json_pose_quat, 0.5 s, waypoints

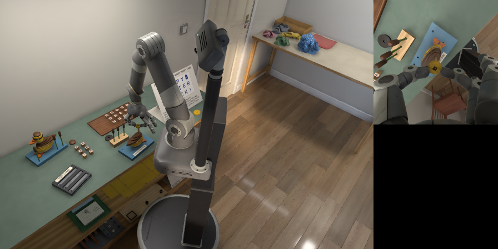R 336 -227 997, -3 -1 -100, -100 -1 3, 22, tips 0 -25 158, 30 100 174, 0 20 161, -30 100 174. Base. Camera -22 1038 2202, 4 -74 -67, -99 -12 8
{"arm": {"position": [0.336, -0.227, 0.997], "rotation": [0.015, 0.711, -0.703, -0.007], "gripper": 0.022, "thumb": [0.000, -0.025, 0.158], "index": [0.030, 0.100, 0.174], "middle": [0.000, 0.020, 0.161], "ring": [-0.030, 0.100, 0.174]}, "base": [0.000, 0.000, 0.000]}

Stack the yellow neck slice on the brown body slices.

{"arm": {"position": [0.336, -0.227, 0.992], "rotation": [0.014, 0.711, -0.703, -0.007], "gripper": 0.006, "thumb": [0.000, -0.019, 0.155], "index": [0.030, 0.096, 0.176], "middle": [0.000, 0.012, 0.157], "ring": [-0.030, 0.097, 0.175]}}
